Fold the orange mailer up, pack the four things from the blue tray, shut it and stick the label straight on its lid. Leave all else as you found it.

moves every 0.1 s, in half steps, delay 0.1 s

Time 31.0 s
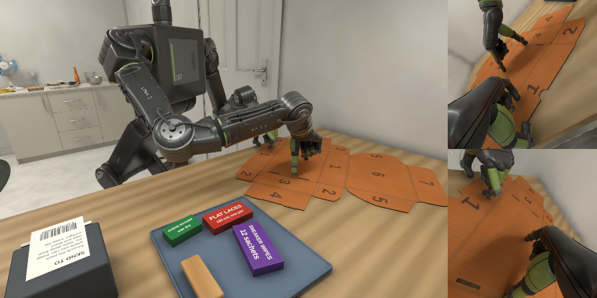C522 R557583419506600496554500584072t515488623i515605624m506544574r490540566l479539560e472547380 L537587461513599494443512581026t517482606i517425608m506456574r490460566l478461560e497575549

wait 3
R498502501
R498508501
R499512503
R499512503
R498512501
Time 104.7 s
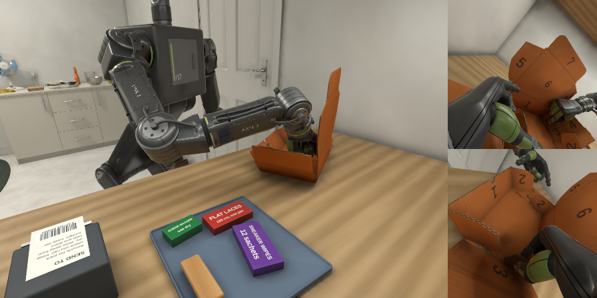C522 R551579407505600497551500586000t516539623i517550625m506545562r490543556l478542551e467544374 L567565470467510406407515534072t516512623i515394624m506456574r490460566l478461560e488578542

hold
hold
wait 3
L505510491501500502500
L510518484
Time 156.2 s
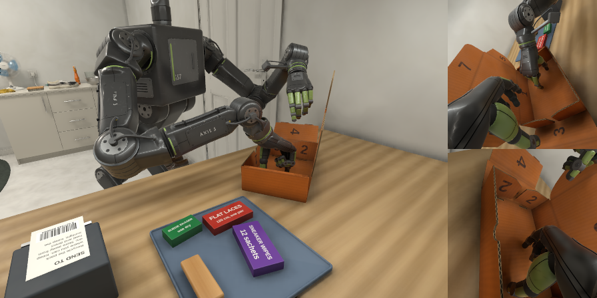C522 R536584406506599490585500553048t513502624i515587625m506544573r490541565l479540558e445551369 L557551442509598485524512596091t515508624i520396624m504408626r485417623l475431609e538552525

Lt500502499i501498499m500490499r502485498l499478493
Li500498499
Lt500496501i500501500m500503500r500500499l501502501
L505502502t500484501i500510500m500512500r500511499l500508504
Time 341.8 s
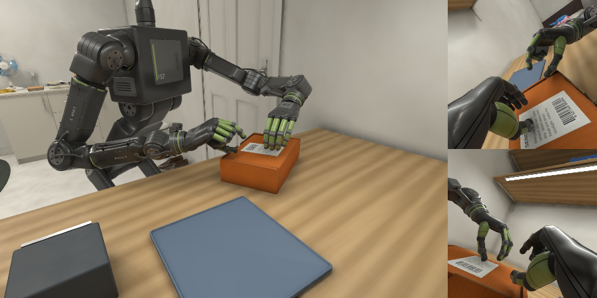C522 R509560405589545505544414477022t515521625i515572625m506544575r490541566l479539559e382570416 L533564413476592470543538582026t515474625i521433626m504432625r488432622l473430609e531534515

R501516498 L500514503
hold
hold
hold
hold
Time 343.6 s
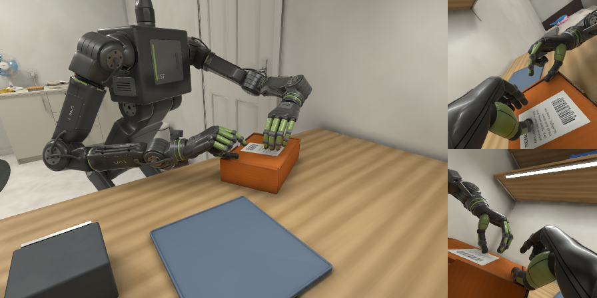C522 R509563405589545504544414476017t516527624i515573626m506544575r490541566l479539560e381570415 L533564413476592470543538582026t515474624i521433626m504432625r488432622l473430609e531534515

Rt498489501 Lt498509501
Rt498489501
Rt498488501 L503512500t498509502
R503512500t498487501 L511512496
Rt497486501 L518512493t498508502
R503514500t497485501 L522512491
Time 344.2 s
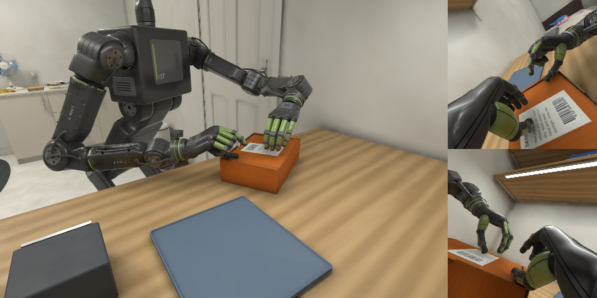C522 R509563405590544504544413476018t516526624i515573626m506544575r490541566l479539560e381570415 L534564413476592470544538582026t518474624i521433626m504432625r488432622l473430609e531534513

Rt497484501 L519512492t494508501
R503514500499500502500t497483501 L506510499
Rt497482500 L494510505t493509501
Rt497481500 L483512512t493509501
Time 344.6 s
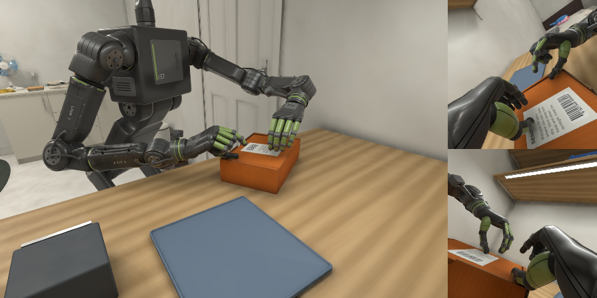C522 R509563405590544504544413477018t516526624i515573626m506544575r490541566l479539560e381570415 L536564412476592470543538582026t516473624i521433626m504432625r488432622l473430609e531533513

Rt496481500 L475512516
Rt496480500 L472512517
L469512517t503509502
Rt496480500 L468512518t506509503
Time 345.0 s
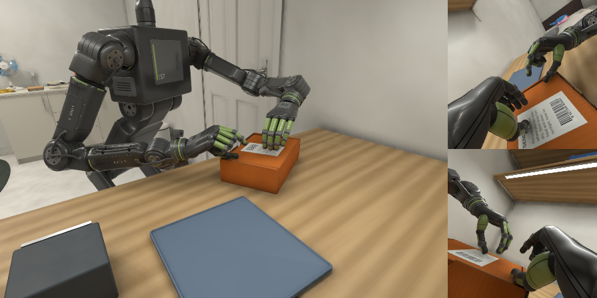C522 R510563405590544504544413477019t516524624i515573626m506544575r490541566l479539560e381570415 L531564414477592469544538582026t508473623i521433626m504432625r488432622l473430609e531536518

R502514501t496479500 L468512518t507509503
Rt495479500 L469512517t508509502
Rt495479500 L468512516t509509502
R501516498 L469512517t509508501
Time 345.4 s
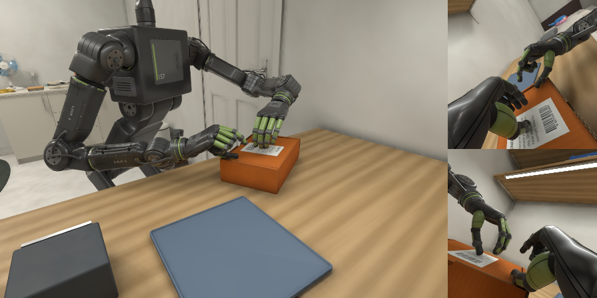C522 R510563405590544504544413477021t516523624i515573626m506544575r490541566l479539560e381570416 L525564418477592469544538581027t511474625i521433626m504432625r488432622l473430609e532538523

Rt495479500 L469512517t508508501
R500514500t495479500 L469510517
L471510515
Rt495478500 Lt503506501
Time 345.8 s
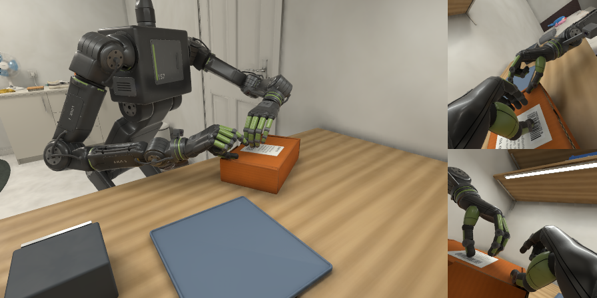C522 R510563405590544504544413477021t515522624i515573626m506544575r490541566l479539560e381570416 L519565421477592469544538582028t517475625i521433626m504432625r488432622l473430609e531539528

L494510505
Lt502505501
Rt495478500
R501510498 L497502500t501505501
R501488498 L497482500
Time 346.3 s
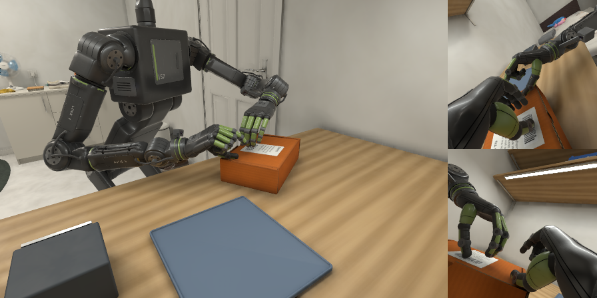C522 R510562405590544504543413477022t515522624i515573626m506544575r490541566l479539560e381570415 L517565422477592469544538582027t517475625i521433626m504432625r488432622l473430609e531539528

R500464497t495470498i500507500 L500458503t501512500i500493500m500493500r500493500l500493500
R496450489t496462494i500518500 L510446513t498518499i500481500m500481500r500485500l500482500
R494448478t499470493 L516452525t497517499i500478500r500479500l500479499
R492454468t501488496 L524462534m500484500r500483500
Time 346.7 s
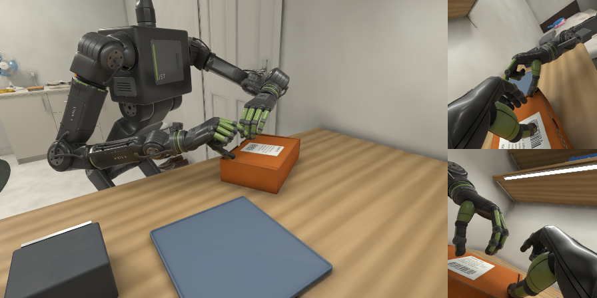C522 R509555403589545504545414477061t511488622i515585626m506544575r490541566l479539560e383571416 L519557424476592470544538582054t517490625i521421626m504421626r487422622l473417610e534535530

R492460461t502504500 L530472540
R492462458t503516504 L533476543
R490462457t502517504 L532478544e508482536
R489462459501502498500t502515503 L532476544
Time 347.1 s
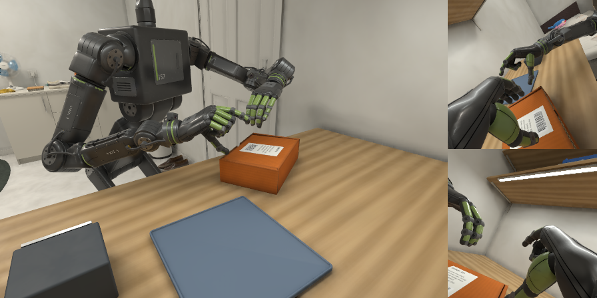C522 R508547395589545504545414477062t514491622i515591626m506544575r490541566l479539560e383568408 L525551432476592470543538582073t515497625i521410626m504409625r487409622l473408608e535532537

R490462460 L532476544
R492464461 L532476544
R491468463 L532478544
R492472468498500499500 L532476544
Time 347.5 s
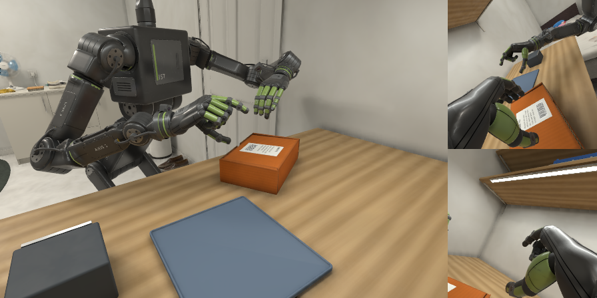C522 R506539385589545504544414476050t515502624i515591626m506544575r490541566l479539560e382563399 L533546442476592469543538582073t515498625i521410626m504409625r487409622l473408608e536530544

R494476475 L532476544
R495482484 L531478542
R496488489 L528480539
L523484533
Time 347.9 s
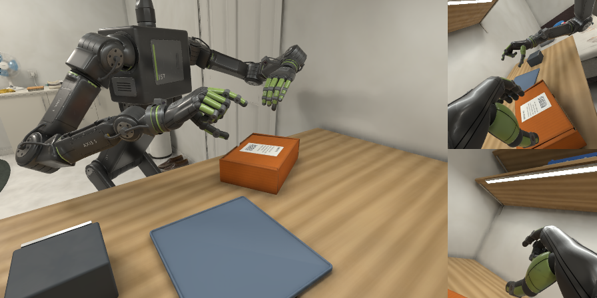C522 R505535380589545504544413477050t515503624i515591626m506544575r490541566l479539560e381559394 L540541451476592469543538582073t515498625i521410626m504409625r487409622l473408608e536527550

L516486525
L511490519
L506494512
L502496507
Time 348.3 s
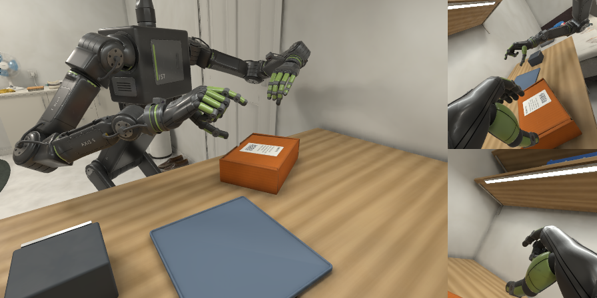C522 R505535379589545504544413477050t515503624i515591626m506544575r490541566l479539560e381559394 L543539456476592470543538582073t515498625i521410626m504409625r487409622l473408608e536526552

R499496502
hold
L497498500
hold
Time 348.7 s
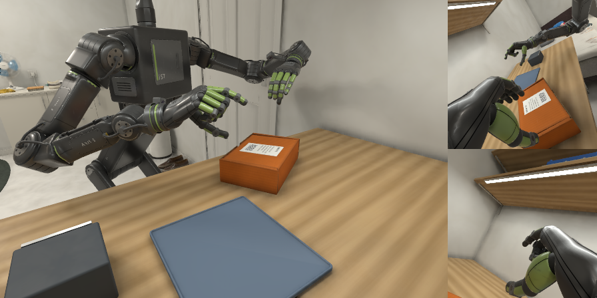C522 R505535379589545504544413477050t515503624i515591626m506544575r490541566l479539560e381559394 L544539456476592470543538582073t515498625i521410626m504409625r487409622l473408608e536526552

hold
R496498502
R495498504
hold
hold
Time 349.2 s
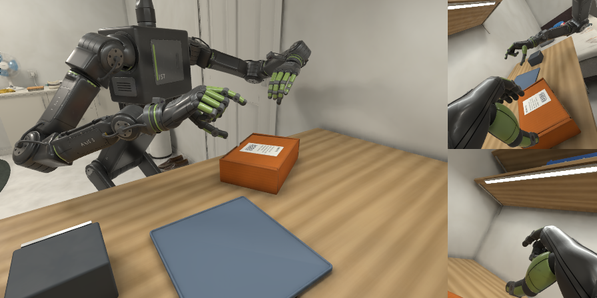C522 R505535380589545504544413477050t515503624i515591626m506544575r490541566l479539560e380559394 L544539456476592470544538582073t515498625i521410626m504409625r487409622l473408608e536526552

hold
hold
hold
hold
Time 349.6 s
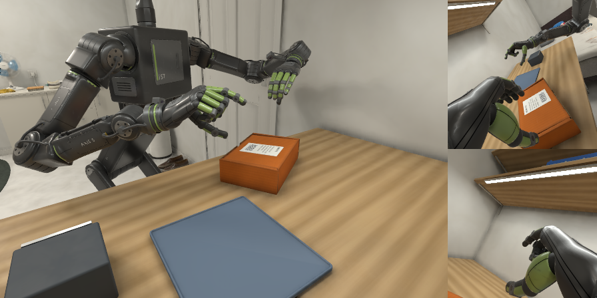C522 R505535380589545504544413477050t515503624i515591626m506544575r490541566l479539560e380559394 L544539456476592470544538582073t515498625i521410626m504409625r487409622l473408608e536526552

hold
hold
hold
hold
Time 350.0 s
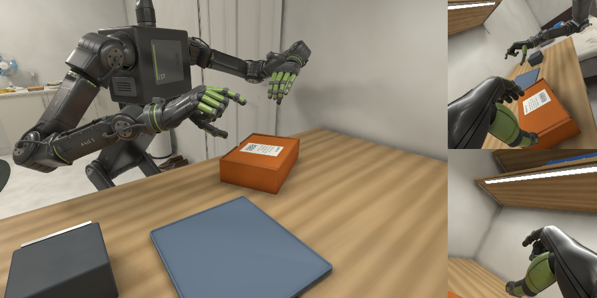C522 R505535380589545504544413477050t515503624i515591626m506544575r490541566l479539560e380559394 L544539456476592470544538582073t515498625i521410626m504409625r487409622l473408608e536526552

done
